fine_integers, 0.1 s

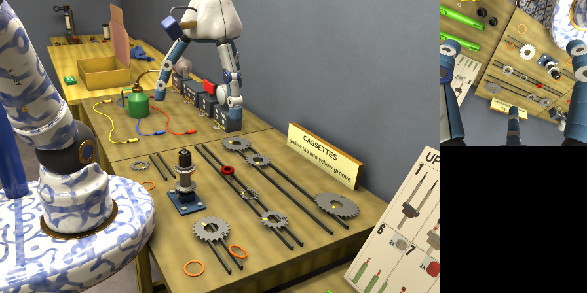R 276 -203 406, 0 0 -100, 0 100 0, 142, tips 0 -82 147, 71 41 147, -71 41 147. Base. Camera 33 -703 603, 41 79 -46, 89 -46 2
27636,-20289,40582,2,31414,1,14210,0,-8182,14668,7070,4078,14674,-7069,4080,14674,0,0,0

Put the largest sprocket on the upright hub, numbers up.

27819,-19448,39911,413,31411,2,13817,0,-7532,14668,6520,3728,14674,-6519,3730,14674,-7,-4,-4
